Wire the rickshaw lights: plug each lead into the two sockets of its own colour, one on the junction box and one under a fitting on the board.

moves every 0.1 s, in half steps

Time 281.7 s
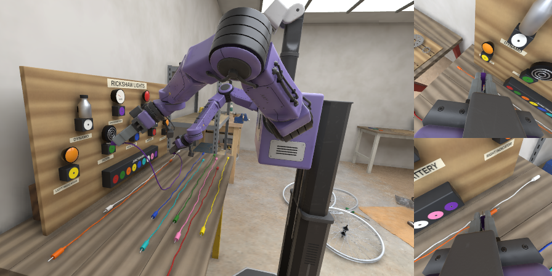C513 R451591534437564543557500582012e528501557 L430542403425564483478500598012e509482342

R510496457500470500500 L525448624500534500500e484474542
R507496456500470500500 L524450622500534500500
R498498458500470500500 L520450622500534500500
R488500460500470500500 L514450624502534500500
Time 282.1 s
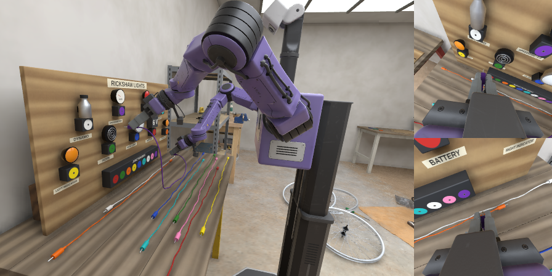C513 R452591527430564531540500591012e530500559 L434533425423564498499501600012e506477350

R471500469500470500500 L501452626502534500500
R461502479500472500500 L484458622502532500500
R454502493500478500500 L458470604500526500500
R451504502 L437480582500516500500
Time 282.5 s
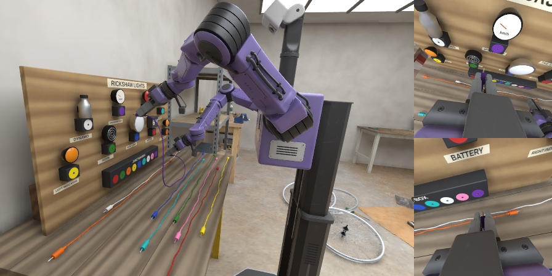C513 R446591522426564519524500597012e530501559 L432526446424564513518501598012e502474361

R456502505498494500500 L431492553
R464502505 L440498526502504502500
R480500504 L463500507
hold
